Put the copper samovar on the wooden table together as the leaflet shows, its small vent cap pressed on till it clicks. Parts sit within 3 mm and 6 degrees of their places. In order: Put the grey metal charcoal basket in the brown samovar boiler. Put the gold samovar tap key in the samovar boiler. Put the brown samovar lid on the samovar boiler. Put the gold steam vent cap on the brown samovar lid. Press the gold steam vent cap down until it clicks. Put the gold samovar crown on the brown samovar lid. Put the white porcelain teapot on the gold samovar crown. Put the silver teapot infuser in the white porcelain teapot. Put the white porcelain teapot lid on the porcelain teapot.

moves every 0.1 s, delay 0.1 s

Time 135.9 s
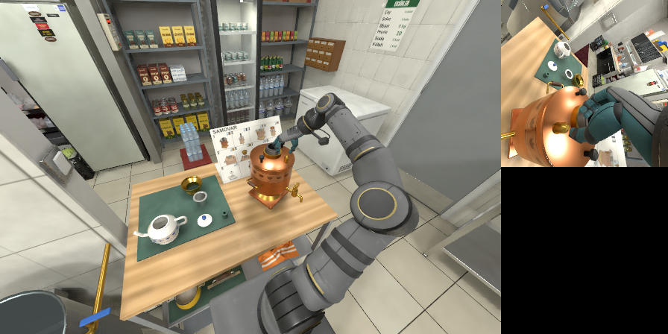C541 R533596382502597524400500507030t513518605i517560605m503560605e562567296

hold
hold
hold
R494499497t500498500i500503500m500503500
R487500493t500492500i500509500m500509500
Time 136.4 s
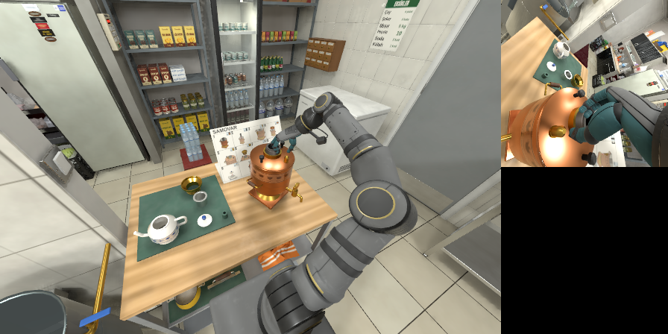C541 R532596382502597524400500507030t513517605i517560605m503560605e562567296

R471501485501500499500t500487500i500514500m500514500e497491484
R457502480502500500500t500483500i500516500m500517500e494487478
R443506476503500499500t500482500i500517500m500517500
R434510477503500500500t500482498i500517498m500517499
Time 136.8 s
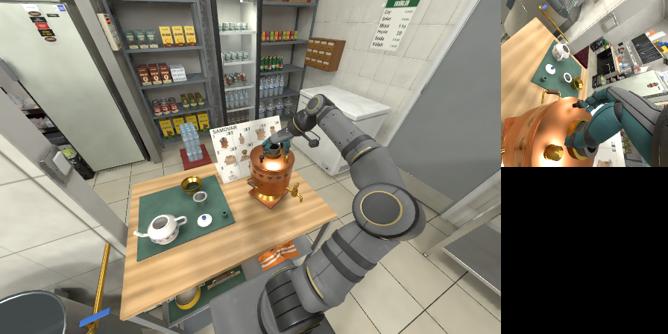C541 R521596376502597526400500508067t512500605i517580606m503580606e560563290

R429516482t501483494i500517494m500517495
R427520488502499500500t502483492i500513493m500515494
R427525496503499500500t500483490i500518488m500517490
R428529503t499485488i500514490m500515489
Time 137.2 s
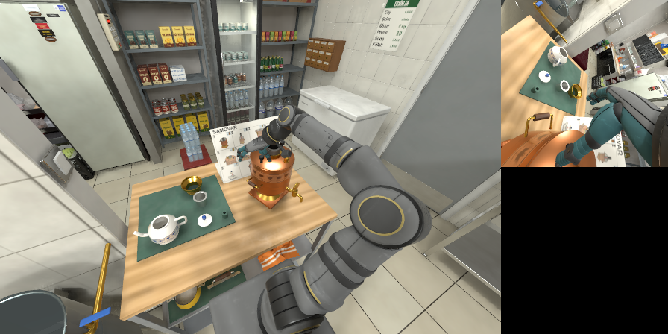C541 R499601372503596528400501507080t514478598i517599598m503600599e555559288

R431533511503500500500i500511492
R433535517503500501500m500506495
R435537522504500501500
R436538524
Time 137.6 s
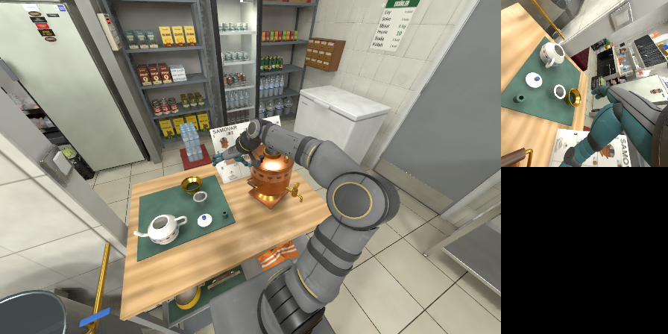C541 R479612375503595530400500507080t513469589i517610590m503611591e546559297

R436539525504500500500
R436539525
R436539526504500500500
R436539526504500500500
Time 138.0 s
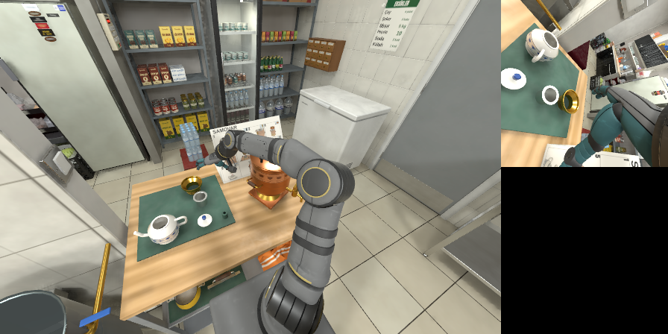C541 R459623383503594533400500507080t512469589i517610590m503611591e535564311

R436540526504500500500
R437541525504500500500
R439542524504500500500
R443542522504500500500
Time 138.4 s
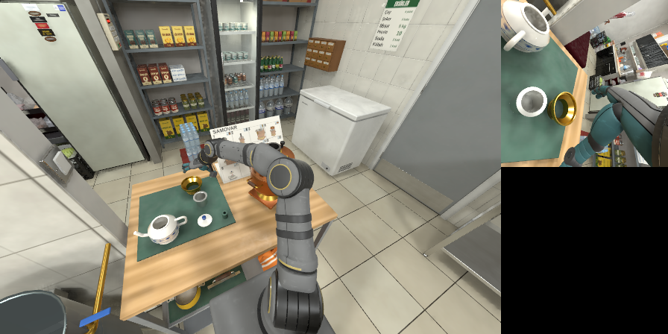C541 R440635390502593536400500507080t512469589i517610590m503611591e521574322

R451540519
R461536515
R474529511
R484522507502500500500
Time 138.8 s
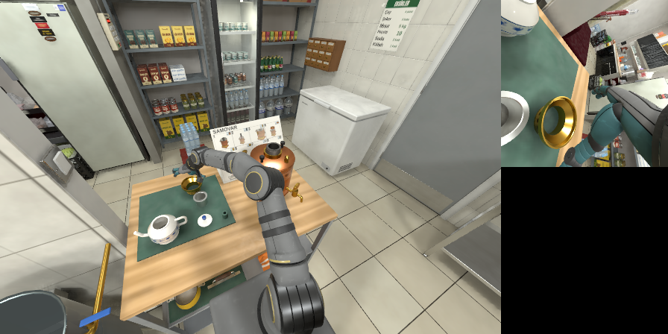C541 R427647395503593537400500507080t512469589i517610590m503611591e508585327

hold
R497507502
hold
hold
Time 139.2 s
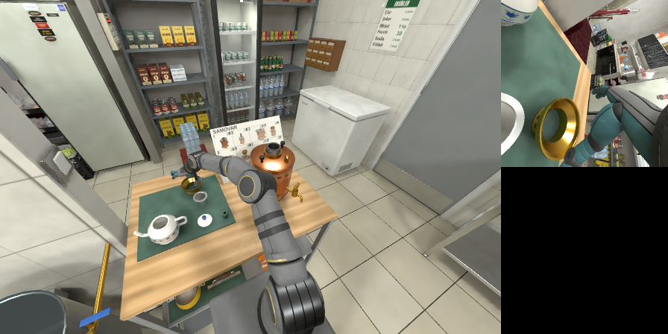C541 R424650396503592539400500507080t512469589i517610590m503611591e506588328

hold
hold
hold
hold
R502499500
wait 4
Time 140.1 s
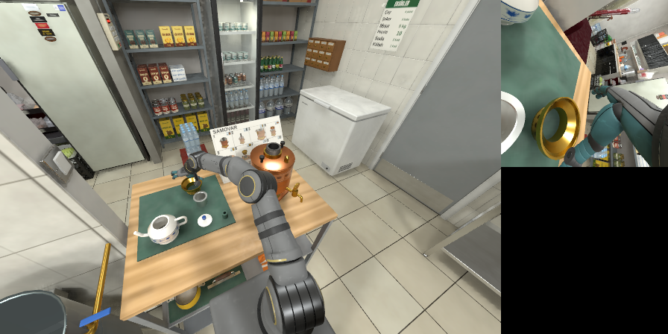C541 R425650396502592539400500507080t512469589i517610590m503611591e506588328

R501504502
R501510504
R502518507
R502524509500499499500
R502526508
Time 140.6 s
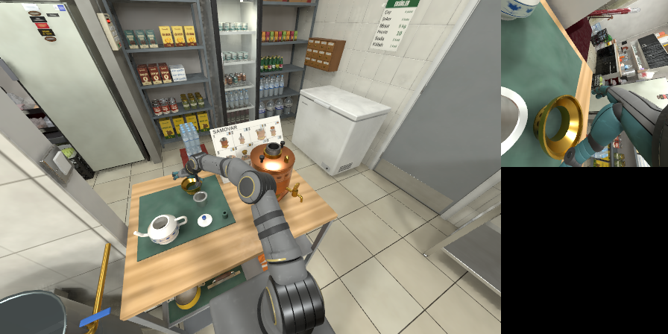C541 R425654398503592539400500507080t512469589i517610590m503611591e506591329

R501525505
R500520503500500500500
R500515501
R501510500
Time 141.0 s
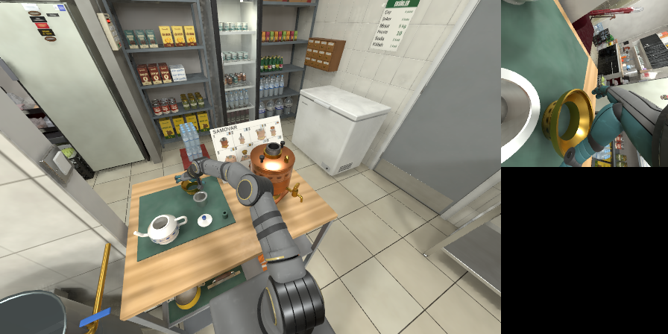C541 R425661399503592539400500507080t512469589i517610590m503611591e505595330

R501505500
hold
hold
hold
Rt500502503i500495503m500497502
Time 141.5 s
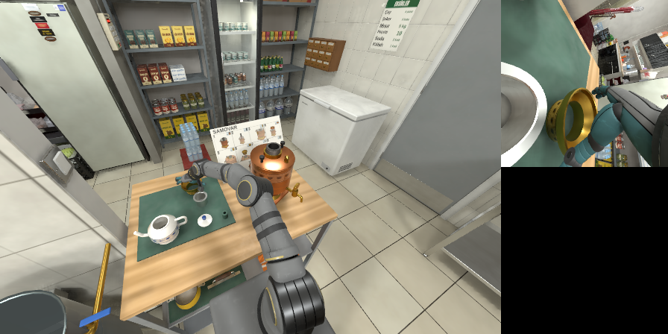C541 R425663399503592539400500507080t512469589i517610590m503611591e505596330

Rt500504505i500493505m500495504
hold
Rt500503503i500496504m500495504
Rt500502502i500496504m500495504
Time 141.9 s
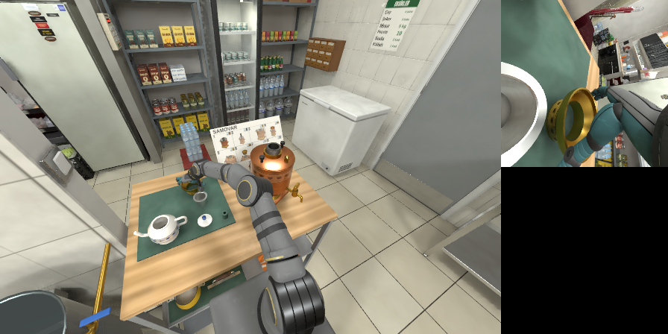C541 R425663399503592539400500507080t512473593i517604595m503606594e505596330

Rt500502501i500494504m500495504
Rt500502502i500492505m500495504
Rt500504502i500496502m500495504
Rt500504503m500495504
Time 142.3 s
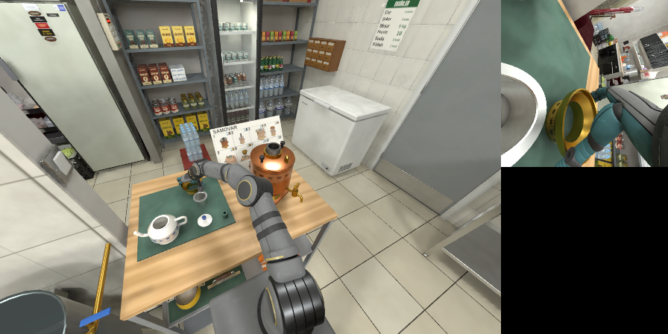C541 R425663399503592539400500507080t512475595i517598599m503600600e505596331

Rt500499498m500494503
Rm500494503
Rm500494503
Rm500499500
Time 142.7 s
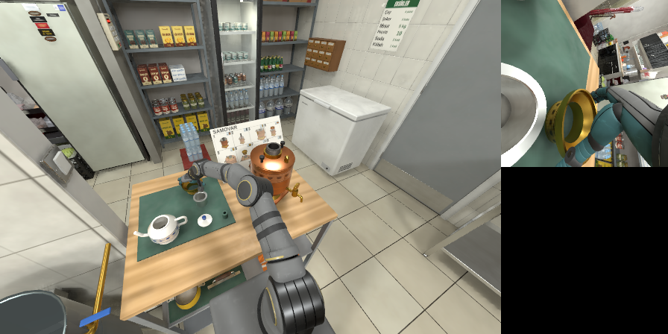C541 R425663399503592539400500507080t512474593i517598599m503593604e505596330

Rt501506504i500494502m500499499
Rt501513508i500490504m500496500
Rt501517508i500487504m500493501
R501499500t500514506m500493501
R500494500t500516506i500486505m500490503
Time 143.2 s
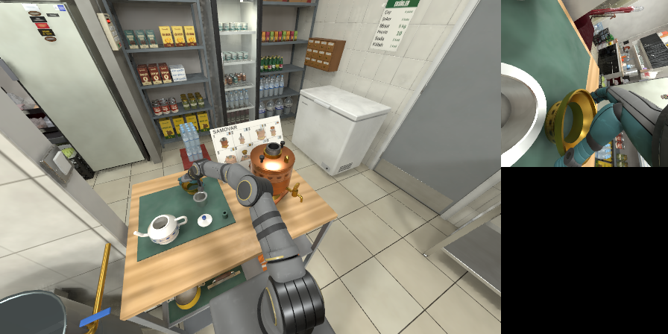C541 R425663399503592539400500507080t513479598i517594600m503593603e504596330

R500486501t499514505m501489502
R500470501500504500500
R501456501500508501500t498514505
R506446499500512500500
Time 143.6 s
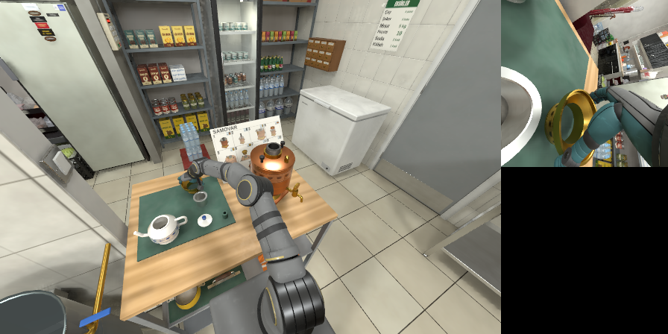C541 R425658400504592539400501508080t514480598i518594601m503593604e504592329

R514443498500514500500
R527441498500516500500
R539441497500517500500
R550441497500518500500
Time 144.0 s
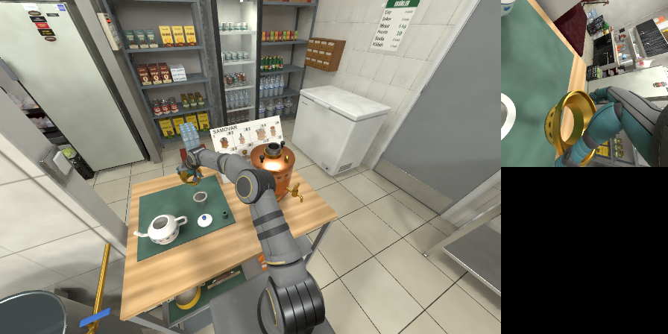C541 R430641399509592538403500523080t513479598i518594601m503593604e507579323

R556443497500519500500t498513504
R559445496500519500500
R560446496500519500500
R560447496500518500500
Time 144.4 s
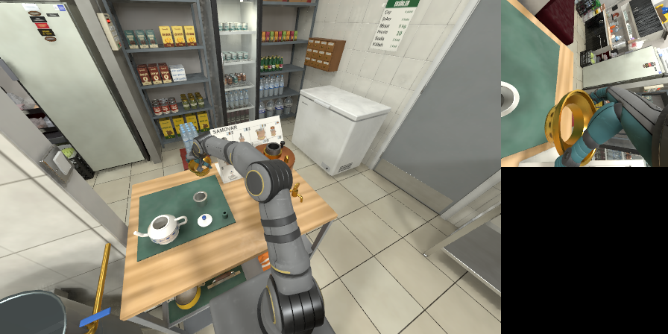C541 R446624398516592536409500541080t513480598i518594601m503593604e514565313

R561447496500518500500
R561447497499518499500
R561447497499518499500t498511504m501488502
R561447497499518499500
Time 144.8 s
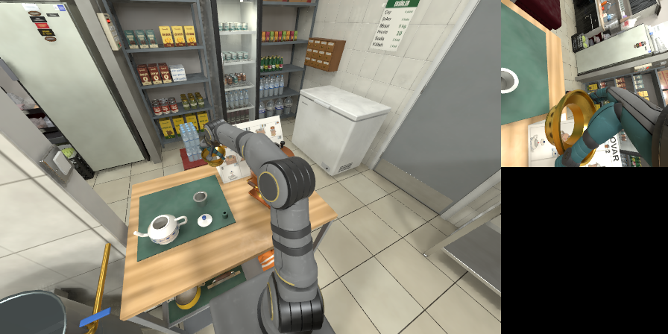C541 R462610397521592533417499556080t513480598i518594601m503593604e519559304

R561448497500518500500
R562449496500519500500
R563451496500519500500
R566454496500519500500
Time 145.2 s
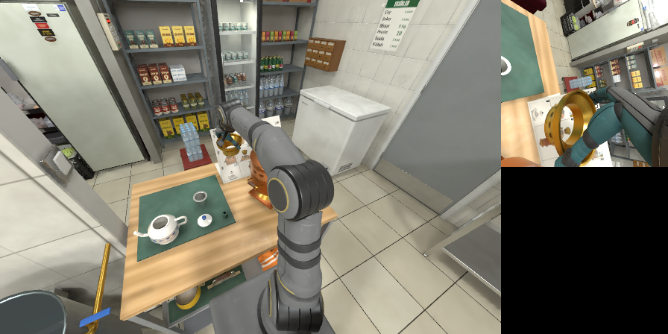C541 R483592396528592527431500573080t513479598i518594601m504593604e523554294

R568459497500519500500
R571467496500519499500
R572477496499519499500
R568489496499517499500
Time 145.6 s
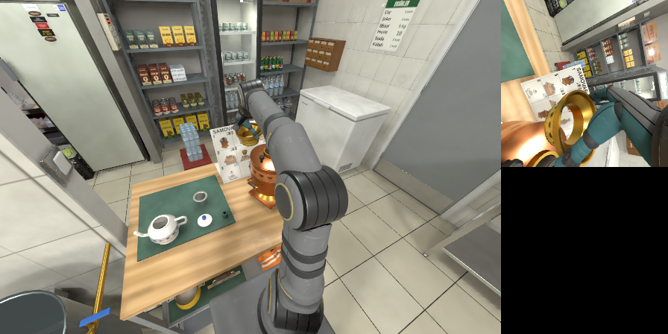C541 R504580395533592521447499585080t513479598i518594601m504592604e525552290

R560500497500515500500
R543509498500511500500t498511504i498487504
R528514499
R514515499
